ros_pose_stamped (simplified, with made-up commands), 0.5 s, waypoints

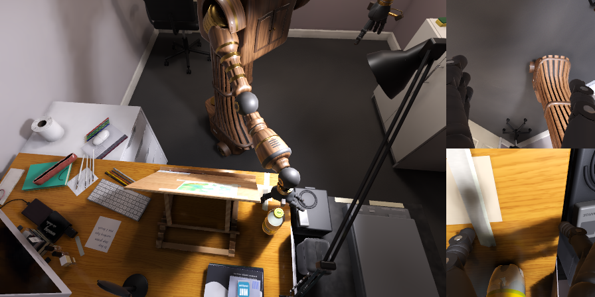R 704 -432 757, 5 -5 -100, 73 68 1, 111, tips 0 -71 144, 23 103 129, 0 58 147, -23 103 129. L 436 369 1084, 0 0 -100, 0 -100 0, 126, tips 0 76 145, 23 -74 147, 0 -74 147, -23 -74 147. Camera 819 -799 1752, -42 31 -85, 63 78 -3
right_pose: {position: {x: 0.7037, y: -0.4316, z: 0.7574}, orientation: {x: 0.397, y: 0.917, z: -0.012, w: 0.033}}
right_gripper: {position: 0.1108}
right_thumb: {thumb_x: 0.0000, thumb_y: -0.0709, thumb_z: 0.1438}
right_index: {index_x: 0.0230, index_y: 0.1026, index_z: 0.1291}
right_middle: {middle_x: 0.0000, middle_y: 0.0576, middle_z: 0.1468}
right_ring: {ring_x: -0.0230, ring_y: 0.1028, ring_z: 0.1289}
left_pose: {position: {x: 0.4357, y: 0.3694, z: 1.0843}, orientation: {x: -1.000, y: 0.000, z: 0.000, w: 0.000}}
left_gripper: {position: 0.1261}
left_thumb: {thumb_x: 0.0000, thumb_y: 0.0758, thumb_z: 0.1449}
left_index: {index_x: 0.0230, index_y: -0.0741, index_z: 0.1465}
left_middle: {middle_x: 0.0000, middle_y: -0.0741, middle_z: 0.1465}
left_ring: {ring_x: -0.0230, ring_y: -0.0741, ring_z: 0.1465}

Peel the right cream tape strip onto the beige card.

right_pose: {position: {x: 0.7119, y: -0.4235, z: 0.7603}, orientation: {x: 0.397, y: 0.917, z: -0.012, w: 0.034}}
right_gripper: {position: 0.0981}
right_thumb: {thumb_x: 0.0000, thumb_y: -0.0589, thumb_z: 0.1448}
right_index: {index_x: 0.0230, index_y: 0.1027, index_z: 0.1291}
right_middle: {middle_x: 0.0000, middle_y: 0.0571, middle_z: 0.1468}
right_ring: {ring_x: -0.0230, ring_y: 0.1028, ring_z: 0.1288}
left_pose: {position: {x: 0.4354, y: 0.3699, z: 1.0844}, orientation: {x: -1.000, y: 0.000, z: 0.000, w: 0.000}}
